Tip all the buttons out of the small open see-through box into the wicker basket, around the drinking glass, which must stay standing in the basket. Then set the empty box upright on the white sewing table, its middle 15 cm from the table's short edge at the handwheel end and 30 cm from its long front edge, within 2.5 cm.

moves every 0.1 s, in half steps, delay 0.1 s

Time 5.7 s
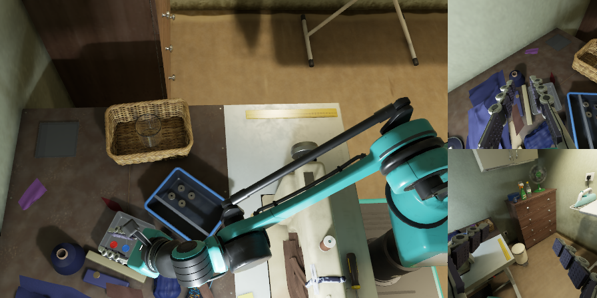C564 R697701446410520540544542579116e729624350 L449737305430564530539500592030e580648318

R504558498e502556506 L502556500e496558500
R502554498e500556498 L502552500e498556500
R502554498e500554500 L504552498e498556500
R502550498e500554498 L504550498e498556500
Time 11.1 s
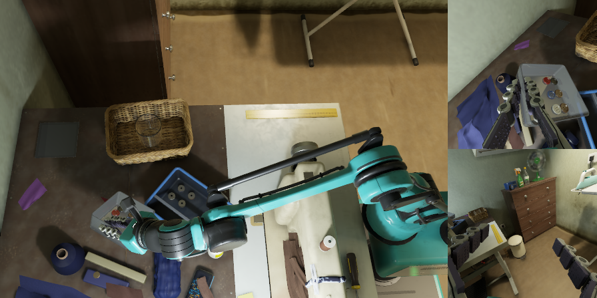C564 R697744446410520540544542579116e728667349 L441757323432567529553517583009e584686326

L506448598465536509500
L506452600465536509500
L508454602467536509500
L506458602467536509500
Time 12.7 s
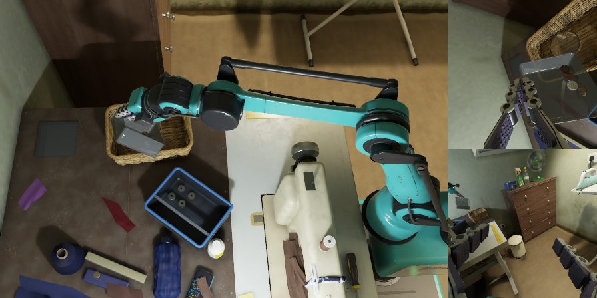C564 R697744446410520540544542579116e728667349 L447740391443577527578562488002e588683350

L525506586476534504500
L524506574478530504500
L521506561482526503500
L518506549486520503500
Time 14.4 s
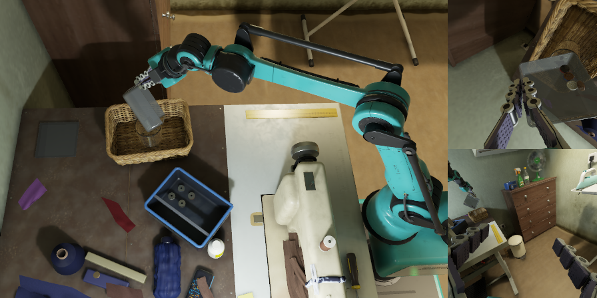C564 R697744446410520540544542579116e728667349 L456745418442579521553555436002e590684361

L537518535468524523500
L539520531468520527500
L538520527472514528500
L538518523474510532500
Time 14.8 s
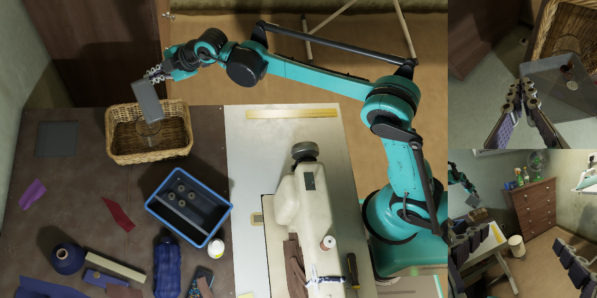C564 R697744446410520540544542579116e728667349 L462748424435574515536548420002e595681363

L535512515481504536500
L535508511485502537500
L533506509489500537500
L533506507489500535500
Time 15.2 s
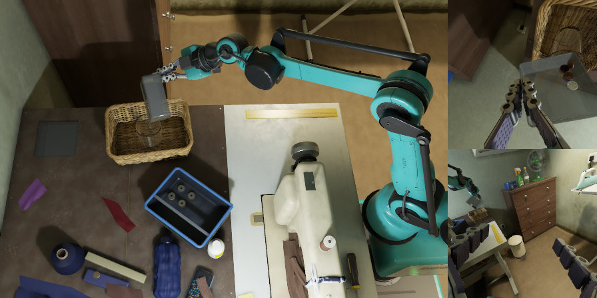C564 R697744446410520540545542579116e728667349 L468752428422562509524543413002e600679365

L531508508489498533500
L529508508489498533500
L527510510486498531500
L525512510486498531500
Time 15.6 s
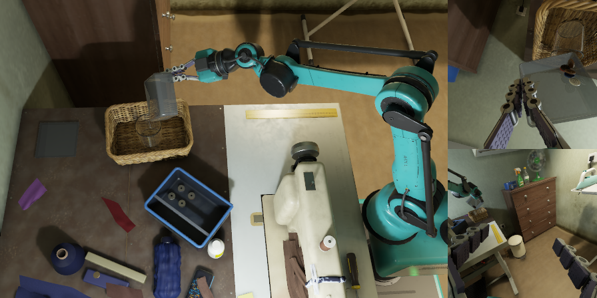C564 R697744446410520540545542579116e728667349 L472754429411546505516542410002e602679367

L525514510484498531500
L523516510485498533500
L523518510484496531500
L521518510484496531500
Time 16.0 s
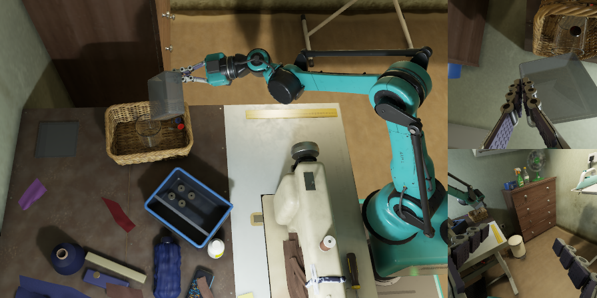C564 R697744446410520540545542579116e728667349 L476757431404529502510536407002e600682372

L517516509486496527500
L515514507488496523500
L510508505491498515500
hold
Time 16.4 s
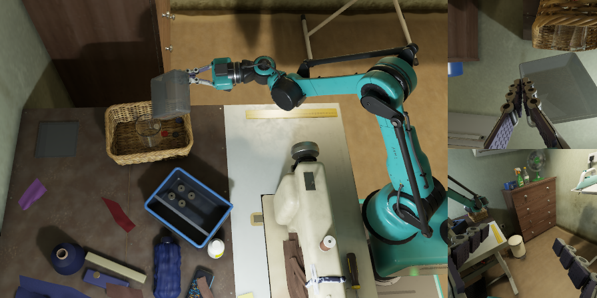C564 R697744446410520540545542579116e728667349 L479760433401513498506530405002e597688379

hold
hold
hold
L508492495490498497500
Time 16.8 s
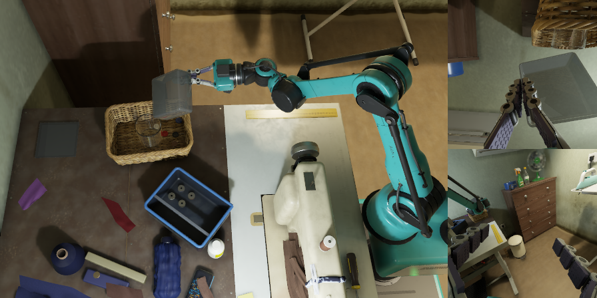C564 R697744446410520540544542579116e728667349 L479761433401510497506528404002e596689381

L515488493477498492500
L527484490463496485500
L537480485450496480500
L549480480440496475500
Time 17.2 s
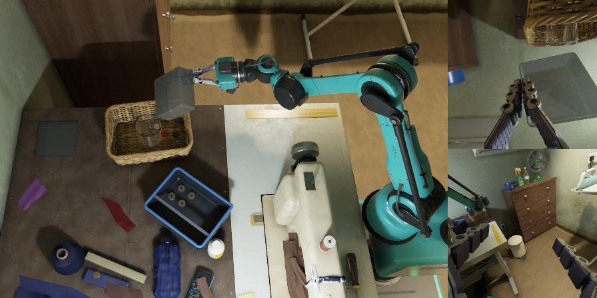C564 R697744446410520540544542579116e728667349 L482760432401515494508515401002e598688380

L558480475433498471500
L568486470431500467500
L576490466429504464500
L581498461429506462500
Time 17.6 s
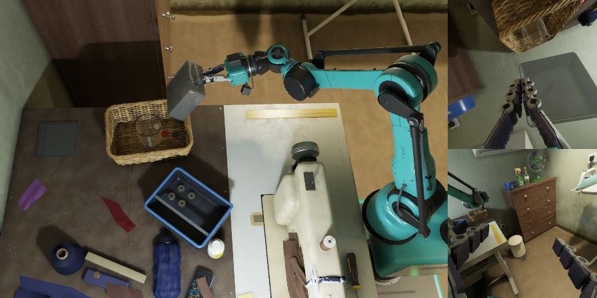C564 R697744446410520540544542579116e728667349 L491758429405527485508477403002e605682376

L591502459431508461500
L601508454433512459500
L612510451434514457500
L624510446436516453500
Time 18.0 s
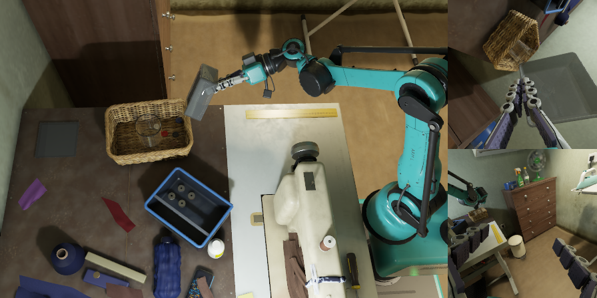C564 R697744446410520540544542579116e728667349 L508759421412542476491437422002e615675369

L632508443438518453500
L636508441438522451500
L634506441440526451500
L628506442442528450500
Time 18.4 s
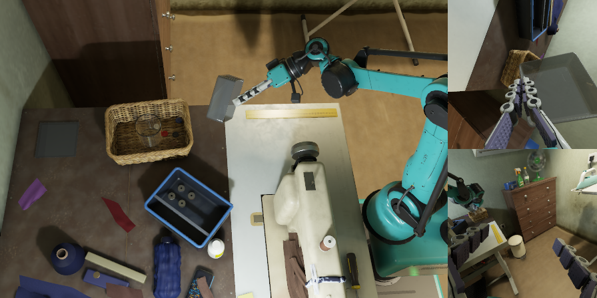C564 R697744446410520540544542579116e728667349 L527761413421553470467422447002e622671362

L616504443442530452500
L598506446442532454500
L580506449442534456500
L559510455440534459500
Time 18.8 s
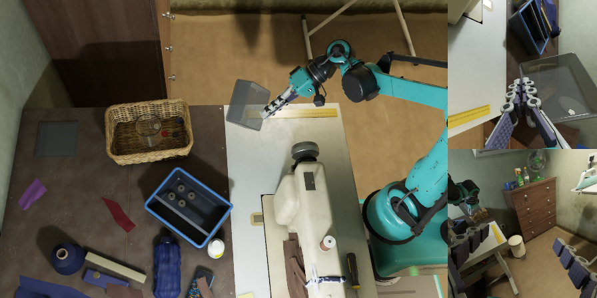C564 R697744446410520540544542579116e728667349 L545762404430562464440422481002e630668352

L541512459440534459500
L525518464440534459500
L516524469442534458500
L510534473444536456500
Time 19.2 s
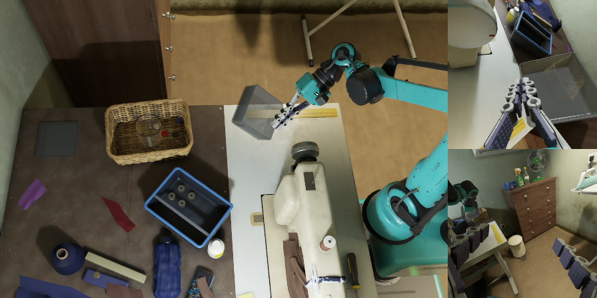C564 R697744446410520540544542579116e728667349 L552765398438564456423439519002e632668350

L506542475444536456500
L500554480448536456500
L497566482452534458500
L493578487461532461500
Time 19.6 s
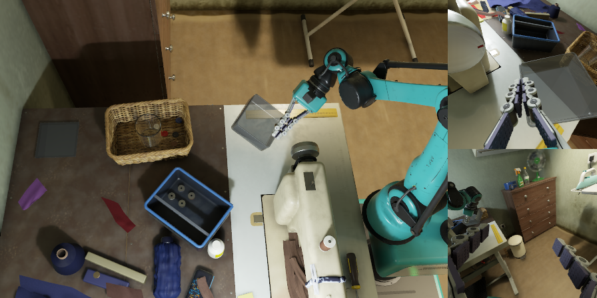C564 R698744446410520540544542579116e728667349 L553773394444564448419469550002e627669357

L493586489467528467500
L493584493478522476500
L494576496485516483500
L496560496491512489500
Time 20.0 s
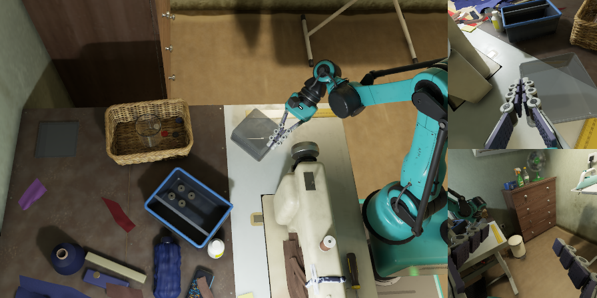C564 R697744446410520540545542579116e728667349 L551787393447564444425494566002e620674369

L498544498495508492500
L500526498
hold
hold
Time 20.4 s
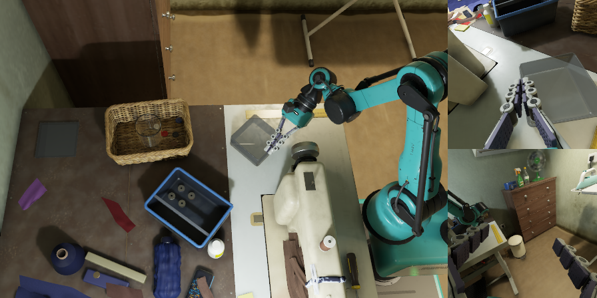C564 R698744446410520540544542579116e728667349 L551793393447564445428499569002e615678376

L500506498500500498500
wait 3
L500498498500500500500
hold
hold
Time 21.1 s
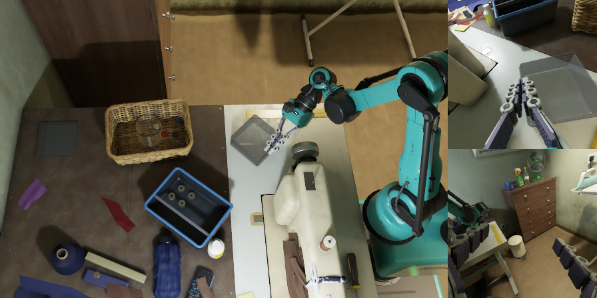C564 R698744446410520540544542579116e728667349 L551793393447564444428500569002e615678376

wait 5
L500498498500500500524
hold
hold
hold
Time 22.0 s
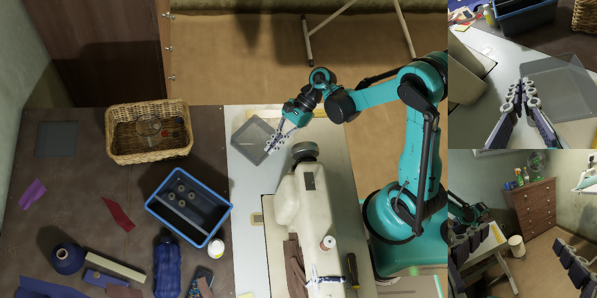C564 R698744446410520540544542579116e728667349 L551794393447564444428500569008e615678376

hold
hold
L502492500
L504480502
L508462505
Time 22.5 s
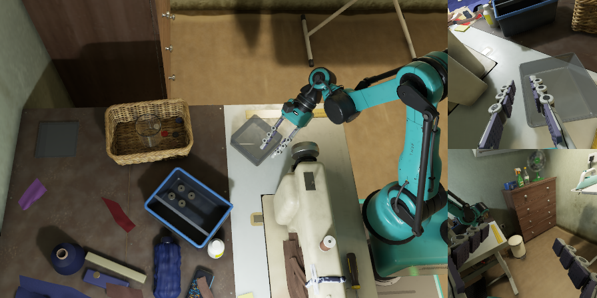C564 R697744446410520540544542579116e728667349 L551793393447564444428500569030e615678376

L509436509
L507412511502502500529
L501390514502504500500
L491376515502508500540
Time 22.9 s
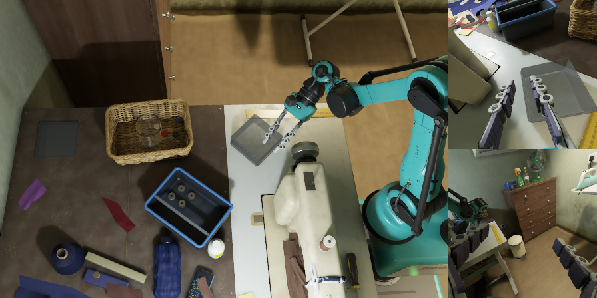C564 R697744446410520540544542579116e728667349 L552785394447564445428500569030e619674370

L477368514500512500540
L463368513500516500540
L449370510502520498540
L437376509502524498540
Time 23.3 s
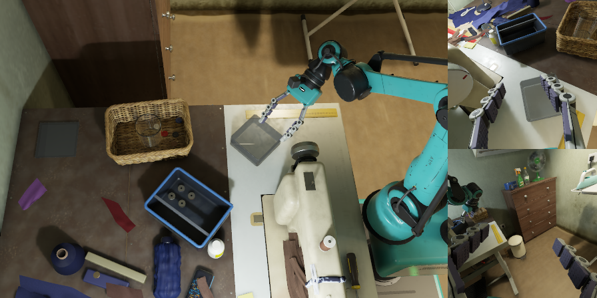C564 R697744446410520540544542579116e728667349 L548763397444565449432500574071e629668352

L426382506504528498539
L418388505504530498500
L412398503502530498500
L412408501502530500500
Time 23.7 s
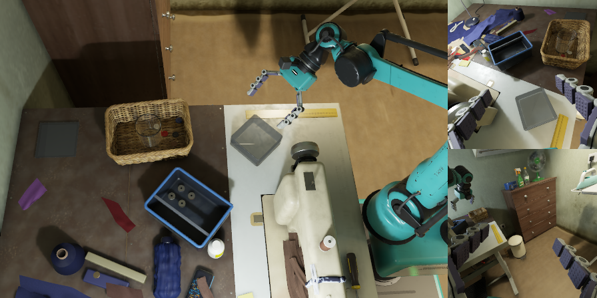C564 R697744446410520540544542579116e728667349 L538746399440568457442500582116e633667345

L416422501502530500500
L424432500502528500500
L434444499502524500500
L446454498502518500500
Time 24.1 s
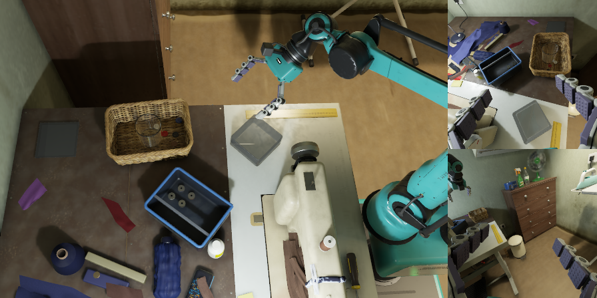C564 R697744446410520540544542579116e728667349 L524733399436570468456500590116e635667342

L466470497
hold
L496492498
L500496498500502502500
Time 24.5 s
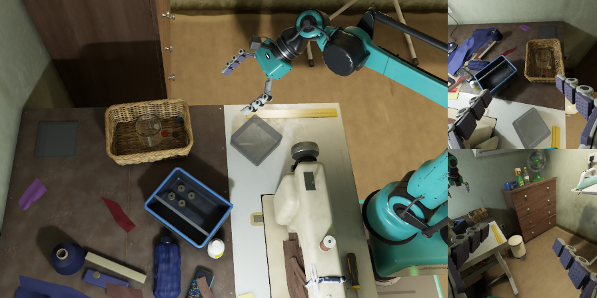C564 R697744446410520540544542579116e728667349 L517728399434570473463500593116e634667342

hold
hold
hold
hold
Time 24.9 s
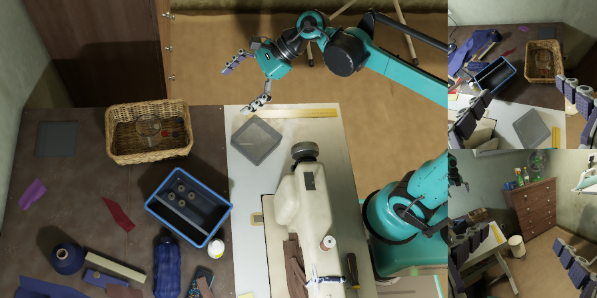C564 R697744446410520540544542579116e728667349 L517728399433570474464500593116e635667342

L472496498
L442496497
L403498494
L385498491
L389498491
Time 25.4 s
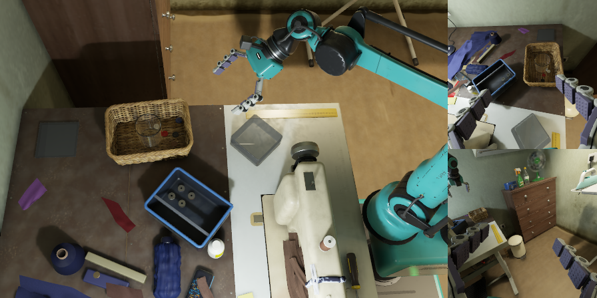C564 R698744446410520540544542579116e728667349 L509728399433570474463500593116e630667345

L409496491
L441496495
hold
hold
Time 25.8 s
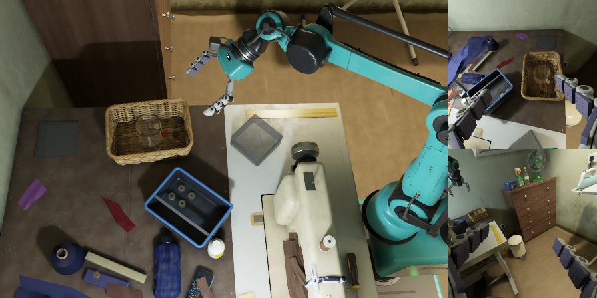C564 R697744446410520540544542579116e728667349 L493728398434570474463500593116e620669351

hold
hold
hold
L472494504
L441494511
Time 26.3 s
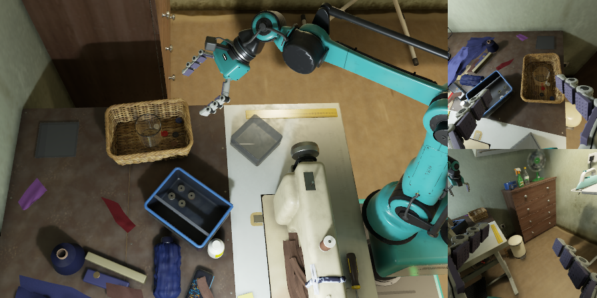C564 R697744446410520540544542579116e728667349 L492728398433570474464500593116e619670352

L405494516
L381494520
L369492523
L367490523
